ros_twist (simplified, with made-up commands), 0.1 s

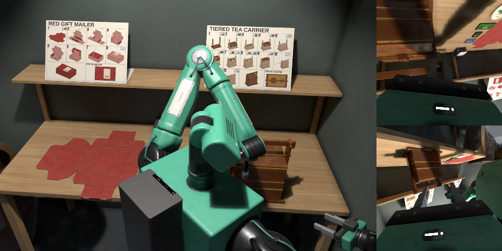R 425 -230 987, 0 96 -28, -100 -1 -2, 55. L 391 162 1059, 36 64 -68, -71 66 26, 12. Base. Camera -415 -506 1868, 54 64 -55, 77 -64 1

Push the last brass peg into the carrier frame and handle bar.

right_twist: {linear: {x: -0.001, y: -0.003, z: 0.000}, angular: {x: 0.00, y: 0.00, z: 0.00}}
right_gripper: {position: 0.055}
left_twist: {linear: {x: 0.029, y: 0.038, z: 0.002}, angular: {x: 0.01, y: 0.01, z: 0.09}}
left_gripper: {position: 0.008}
cmd_vel: {linear: {x: 0.000, y: 0.000}, angular: {z: 0.00}}
